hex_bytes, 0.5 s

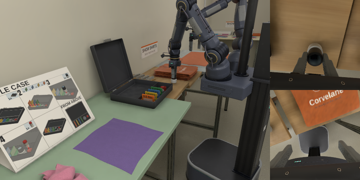R 456 291 1563, 0 100 0, 72 0 69, 110. L 269 455 1403, 0 100 0, 48 0 88, 34. Base. Camera 514, -1 37 93, 100 4 0

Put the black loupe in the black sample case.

8008008008008008000008145EB45080F81E7E8FF0800800800
